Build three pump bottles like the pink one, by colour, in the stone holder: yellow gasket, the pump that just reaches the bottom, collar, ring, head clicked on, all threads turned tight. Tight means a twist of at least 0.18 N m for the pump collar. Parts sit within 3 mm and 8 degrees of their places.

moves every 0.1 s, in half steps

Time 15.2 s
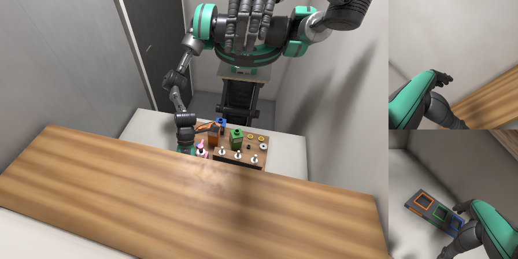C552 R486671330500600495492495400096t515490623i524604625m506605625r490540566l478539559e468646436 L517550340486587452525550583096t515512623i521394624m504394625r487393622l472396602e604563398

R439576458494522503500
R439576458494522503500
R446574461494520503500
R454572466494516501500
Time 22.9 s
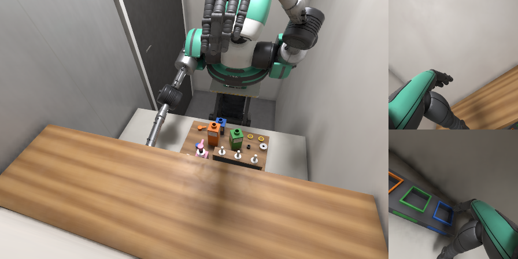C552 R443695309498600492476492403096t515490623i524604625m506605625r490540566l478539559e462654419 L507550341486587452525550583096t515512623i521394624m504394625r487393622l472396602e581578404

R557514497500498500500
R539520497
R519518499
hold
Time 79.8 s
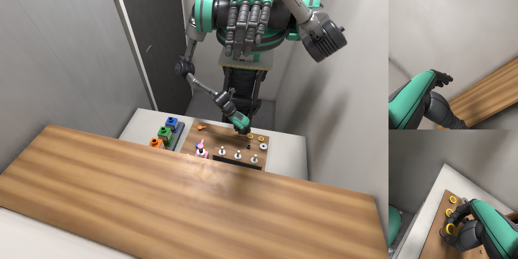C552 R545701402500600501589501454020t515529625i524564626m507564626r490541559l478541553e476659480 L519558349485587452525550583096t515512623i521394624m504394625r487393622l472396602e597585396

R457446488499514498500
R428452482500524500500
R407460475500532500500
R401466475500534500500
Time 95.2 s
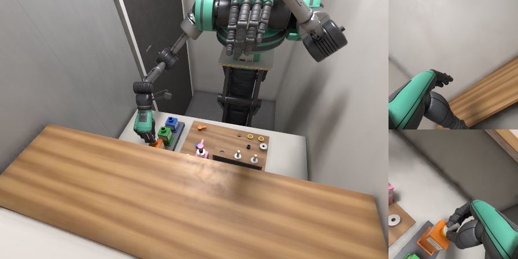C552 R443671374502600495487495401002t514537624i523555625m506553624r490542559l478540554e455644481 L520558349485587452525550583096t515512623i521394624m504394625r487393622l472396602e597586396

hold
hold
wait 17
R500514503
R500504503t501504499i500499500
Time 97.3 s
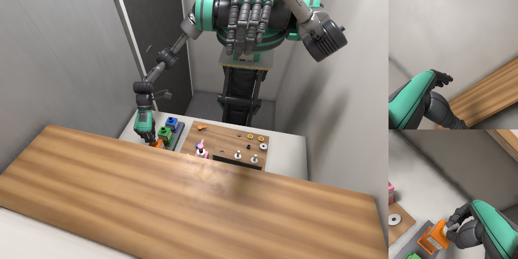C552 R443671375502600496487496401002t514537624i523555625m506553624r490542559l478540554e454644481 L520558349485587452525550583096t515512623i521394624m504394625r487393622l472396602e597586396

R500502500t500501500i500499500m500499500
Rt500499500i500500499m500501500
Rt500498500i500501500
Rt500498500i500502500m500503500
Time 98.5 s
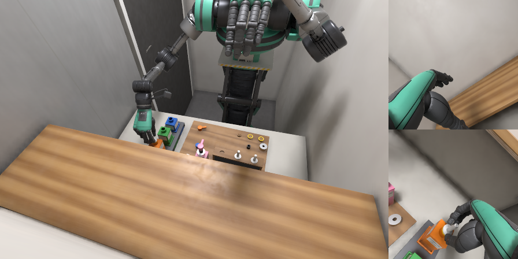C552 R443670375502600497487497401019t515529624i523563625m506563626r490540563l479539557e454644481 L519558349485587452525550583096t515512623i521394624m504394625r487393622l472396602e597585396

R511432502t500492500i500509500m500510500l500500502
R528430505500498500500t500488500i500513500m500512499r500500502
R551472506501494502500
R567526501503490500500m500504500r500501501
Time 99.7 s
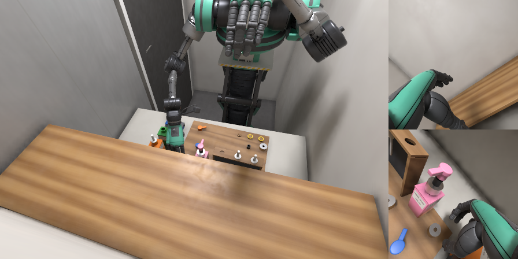C552 R472692371500600500502500400044t515517624i523576625m506576625r491540566l478539559e465652479 L519558349485587452525550583096t515512623i521394624m504394625r487393622l472396602e597585396

R530562494500496500500
R516548498
R507526500
hold
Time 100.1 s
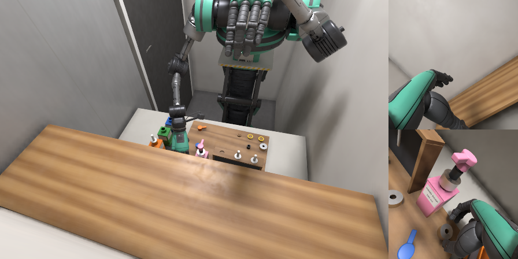C552 R476702370500600500504500400044t515517624i523576625m506576625r491540566l478539559e468655478 L519558349485587452525550583096t515512623i521394624m504394625r487393622l472396602e597585396

hold
hold
R497508500
R497520500
R498526501
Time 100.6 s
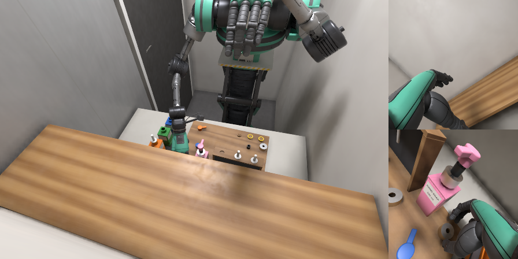C552 R476705370500600500504500400044t515517624i523576625m506576625r491540566l478539559e469655478 L519558349485587452525550583096t515512623i521394624m504394625r487393622l472396602e597585396

R501524502
R500518500
R500514500
R500508500
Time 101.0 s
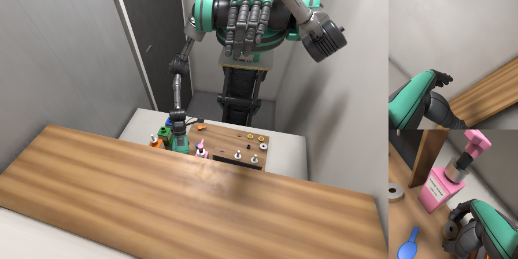C552 R476708370500600500504500400044t515517624i523576625m506576625r491540566l478539559e469655478 L519558349485587452525550583096t515512623i521394624m504394625r487393622l472396602e597585396

hold
hold
Rt500503500i500497500m500497500
Rt500505500i500495500m500495500
Rm500495500
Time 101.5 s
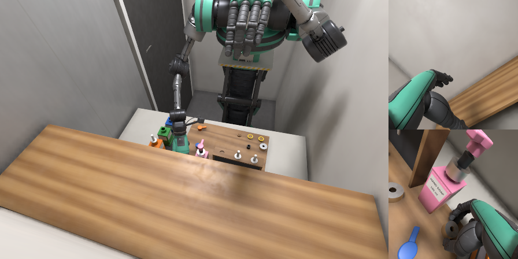C552 R476709370500600500504500400039t515520624i523574625m506574625r491540566l478539559e470655478 L519558349485587452525550583096t515512623i521394624m504394625r487393622l472396602e597585396

Rt500504500i500495500m500495500
Rt500504500i500495500m500495500
Ri500495500m500495500
Rt500499500i501500500m500495500
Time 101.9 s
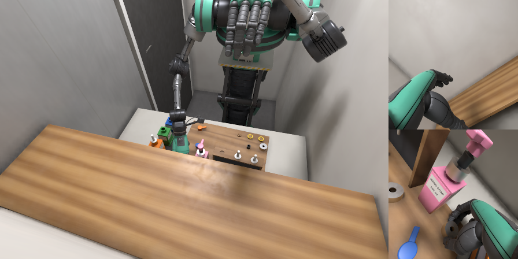C552 R476708370500600500504500400031t515522625i524569626m506568626r491540566l478539559e470655478 L519558349485587452525550583096t515512623i521394624m504394625r487393622l472396602e597585396

Rt500503499i500499499m500499499
Rt500508498i500497499m500498498r499500498l500501498
Rt500510498r500500497l501501497
Rt500506499m500498499
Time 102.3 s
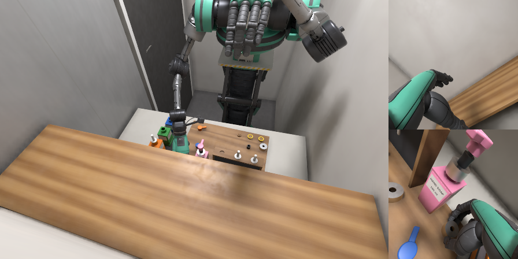C552 R476709370500600500504500400030t515524624i524569625m506568625r490540564l479539558e470655478 L519558349485587452525550583096t515512623i521394624m504394625r487393622l472396602e597585396

R500494500r500500497l501501498
R500488500r500500497l500500498
R500480500m500497499l500500498
R500476500r500500497l500500498
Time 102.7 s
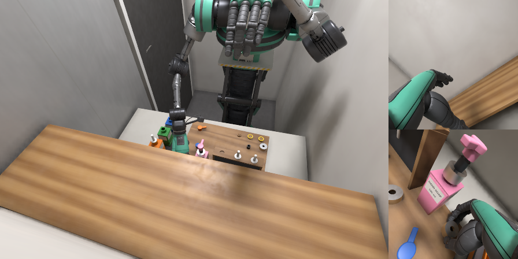C552 R476706370500600500504500400030t515524624i524569625m506568625r490540561l479540555e469655478 L519558349485587452525550583096t515512623i521394624m504394625r487393622l472396602e597585396

R500474500t501506499r500501498l500501498
R500476500
R503484500r499501499l500501499
Ri499496499r499501498
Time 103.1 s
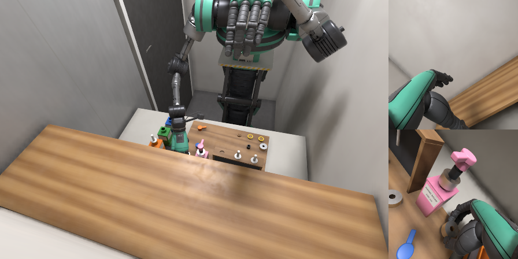C552 R476702370500600500504500400030t515524624i524569625m506568625r490541559l478541553e468655478 L519558349485587452525550583096t515512623i521394624m504394625r487393622l472396602e597585396

hold
R500500500t501507499r500501499l500500499
R500496500500498500500r500501499
R498476501m500496499
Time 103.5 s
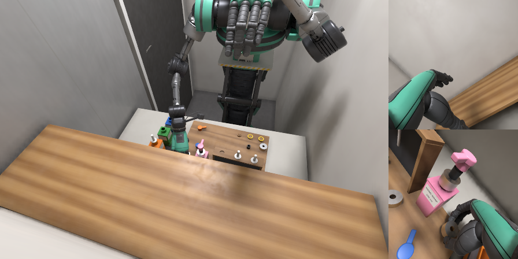C552 R476702370500600500505500400030t516524624i524569625m506568625r490542557l478541552e468654478 L519558349485587452525550583096t515512623i521394624m504394625r487393622l472396602e597585396

R494452502500496500500r500501499
R480430502500488500500l500501499
R466420504500480500500t500508499
R453414506500472500500
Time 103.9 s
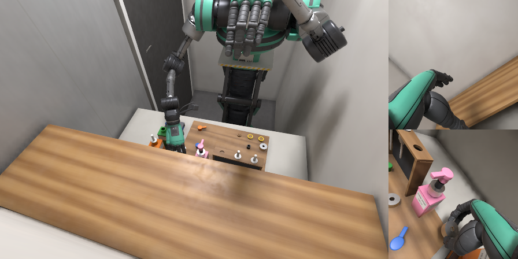C552 R471687370500600500514500401029t516524624i524569625m506568625r490543557l478542551e463651478 L519558349485587452525550583096t515512623i521394624m504394625r487393622l472396602e597585396

R446414507500468500500
R441414507500466500500
R441416507500464500500
R441414507500464500500
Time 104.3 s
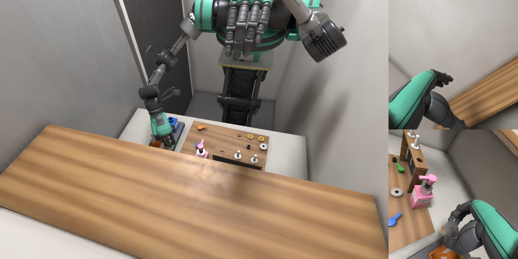C552 R459670372499600499538500408029t516524624i524569625m506568625r490543557l478542551e455642475 L519558349485587452525550583096t515512623i521394624m504394625r487393622l472396602e597585396

R444414508502466499500
R444416508502466499500
R444420508500466500500
R449438507500468500500
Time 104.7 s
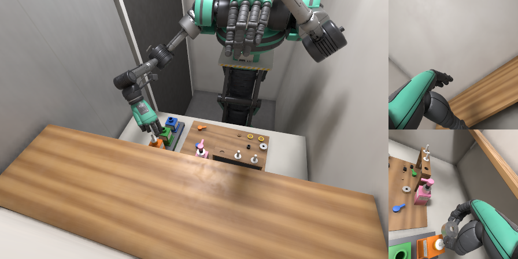C552 R448653373500600500559500420029t515524624i524569625m506568625r490543557l478542551e451632469 L519558349485587452525550583096t515512623i521394624m504394625r487393622l472396602e597585396

R455460505501472502500
R472498502501484502500
R490524503500494500500
R498526501
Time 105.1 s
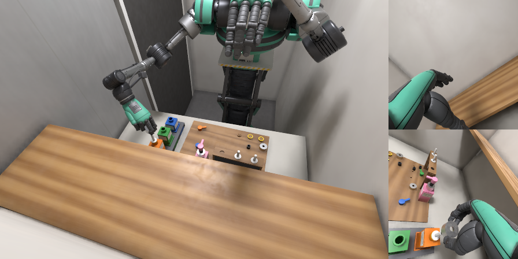C552 R443653374500600500567500426029t515524624i524569625m506568625r490543557l478542551e450627465 L519558349485587452525550583096t515512623i521394624m504394625r487393622l472396602e597585396

hold
R500500500
hold
R501502502
R501512502
R500524500
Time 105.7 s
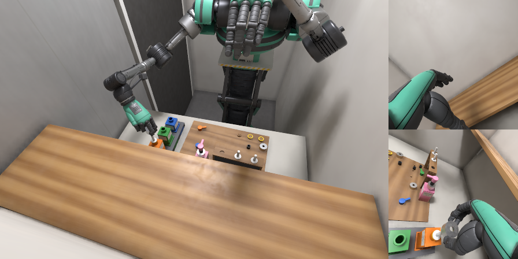C552 R443654374500600500567500426029t515524624i524569625m506568625r490543557l478542551e450628465 L519558349485587452525550583096t515512623i521394624m504394625r487393622l472396602e597585396

R500526500
R500524500
R501518502
R500514500m500497499r500500499
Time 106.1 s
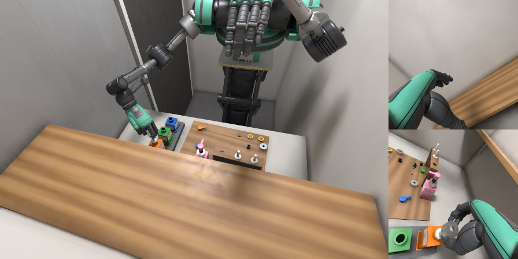C552 R443660374500600500567500426029t515524624i524569625m506568625r490543557l478542551e451630466 L519558349485587452525550583096t515512623i521394624m504394625r487393622l472396602e597585396

R500512500
R500514500
hold
hold
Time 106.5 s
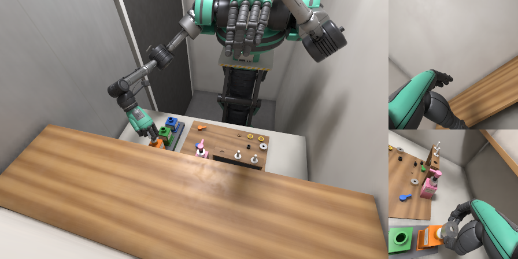C552 R443662374500600500567500426029t515524624i524569625m506568625r490543556l478542551e451631466 L519558349485587452525550583096t515512623i521394624m504394625r487393622l472396602e597585396

hold
R501512502t500510498i499495499
R500526503t500513497i499493499m500495499
R498534501t500514497
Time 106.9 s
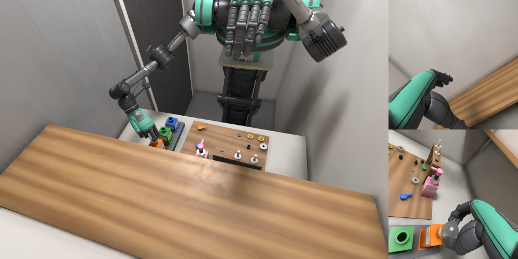C552 R443666374500600500567500426029t515524624i524568625m506568625r490543556l478542551e452632467 L519558349485587452525550583096t515512623i521394624m504394625r487393622l472396602e597585396

R500530500t501514497i499492499m500493499
R502526499t501512497i499493498m500494498
R503524500t501509498i499494499m500495499
R500518500t501507499i500496499m500497499
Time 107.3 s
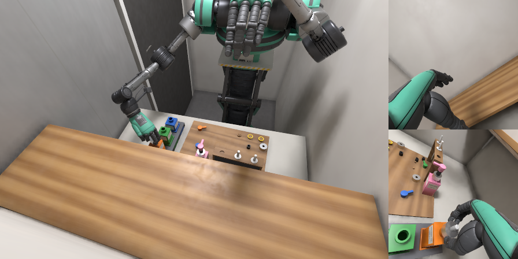C552 R443671374500600500567500426029t515524624i524568625m506568626r490543556l478542551e453633467 L519558349485587452525550583096t515512623i521394624m504394625r487393622l472396602e597585396

R500514500500506500500t501505499i500497499r500500501l501499501
R500508500500544500500t501504499m500498499r500499502l501499502
R500504503501588502500t501504499i499498499r500499503l501499503
R500504503501610502500t501506499i499498500r500499503
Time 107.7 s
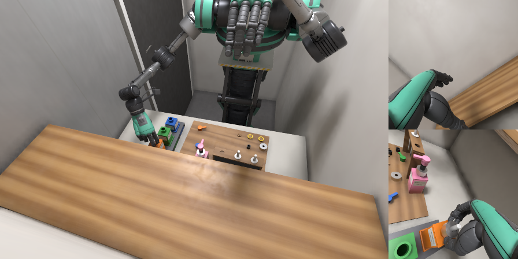C552 R443672374499600501533501406030t515523624i524568625m507568625r490542558l478541553e452637474 L519558349485587452525550583096t515512623i521394624m504394625r487393622l472396602e597585396

R501502502500616500500t502510498i499496499m500496499
R503502500500616500500t502515497i499493499m499493498r500500499l500500499e521534522
R502502499498616501500t503515497i499492498r500501498
R502502499498616501500r500501497l500501498
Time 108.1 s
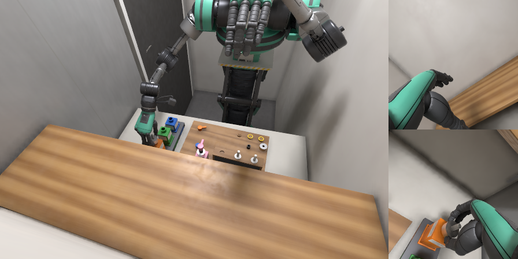C552 R443672374500600500455500411028t515524624i524568625m506567625r490542558l478541553e455644479 L519558349485587452525550583096t515512623i521394624m504394625r487393622l472396602e597585396

R500502500501616502500t503513497l500501498
R500502500501618502500t502512497m500494498
R502502499501610502500t502509498i499495499m500496499
R502500499501570502500t500503500i500498500m500499500l500500501
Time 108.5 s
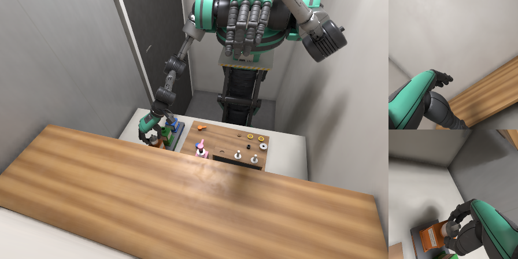C552 R443672374500600500408500461029t515524624i524568625m506567625r490543557l478542551e466647467 L519558349485587452525550583096t515512623i521394624m504394625r487393622l472396602e597585396

R502498499501518502500t499500500i500501500m500501500r500500501
R498498501501458502500t500499500i500501500m500502500
R500498503500414500500t500499500i500502500m500502500
R500498503500390500500t500498500i500503500m500503500e442490573
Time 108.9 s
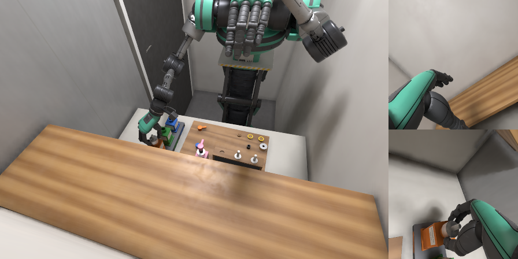C552 R443672374500600501423500437033t515522624i524570625m506570626r490542557l478542552e464648470 L519558349485587452525550583096t515512623i521394624m504394625r487393622l472396602e597585396

R500496503499386498500t500496500i500505500m500506500r500499501l500499501
R500496500499386498500r500500502l500500502
R500496500499386498500t500498500r500497504l501498503
R499496498497384500500r500498506l501499503
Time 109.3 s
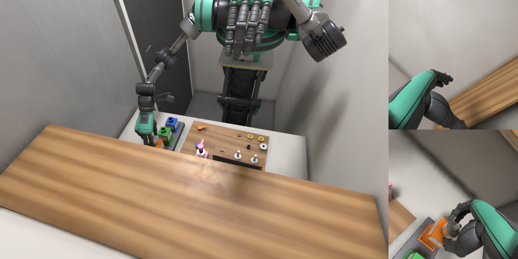C552 R443672375499600502492502400041t515519624i524574625m506575626r490541561l478540555e453642480 L519558349485587452525550583096t515512623i521394624m504394625r487393622l472396602e597586396

R499496498496386498500t500504500i500497500m501497500r500499506l501498506
R499496498498386497500t500506500i500495500m501495500
R500496500499392498500m500495500
R502496499499432498500t500501500i500499500m500499500
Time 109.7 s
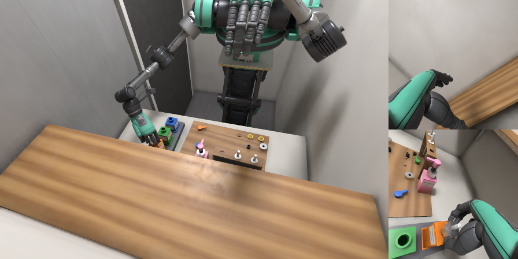C552 R443672374499600501564501423032t515523624i524570625m506571626r490540566l479539560e452635470 L519558349485587452525550583096t515512623i521394624m504394625r487393622l472396602e597586396

R502498499499484498500t501505499i499498500m500497499l500500499
R500502500500544500500t501511498i499495499m500495498r500500497l501500497
R500502503500588500500t501514497i499493499m500493498
R500502503500608500500r500500497l501501497
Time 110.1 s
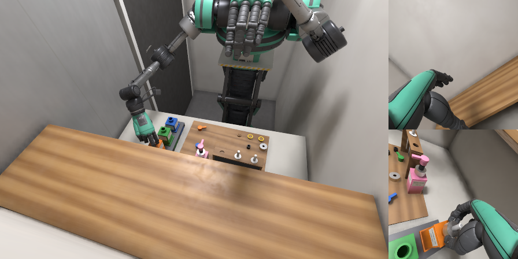C552 R443672374500600501531501405029t514525624i524569625m506570625r490540563l479539557e451637474 L519558349485587452525550583096t515512623i521394624m504394625r487393622l472396602e597586396

R501504502498614501500t502513497i499494499m500492498r500500497l501500497e507532549
R502504499498614501500
R502504499500614500500r500500497l500500498
R499504498502614499500r500500497l500500498
